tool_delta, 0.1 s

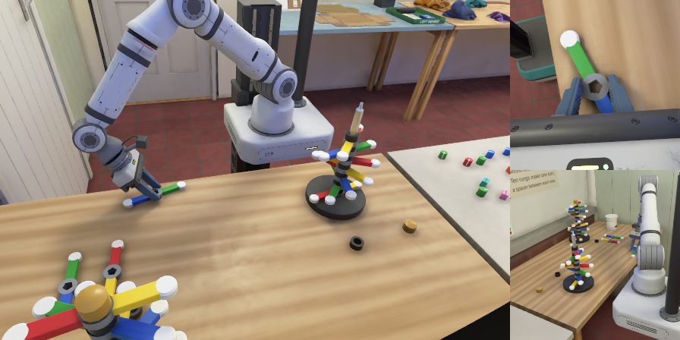R -242 618 655, 54 84 7, 14 -1 -99, 35. Base. Camera 1522, 3 63 78, 100 -5 0

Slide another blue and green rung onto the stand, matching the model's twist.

R499500502500500500497
